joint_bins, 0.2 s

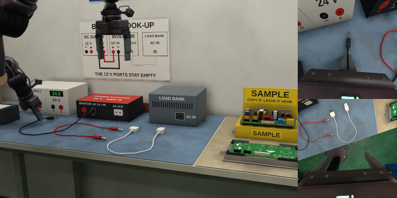R joints -17 136 24 118 -66 38 143, 417 -297 344, 0 0 -100, 0 -100 0, 110. L joints 81 59 -119 106 -32 -28 -62, 492 254 30, 42 -5 -91, -13 -99 0, 4. Torso joints 806. Base. Camera -481 -1103 468, 78 58 -23, 59 -81 -4

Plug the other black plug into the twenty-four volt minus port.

128 128 128 128 128 128 128 255 123 127 128 126 131 123 135 69 128 128 128 128
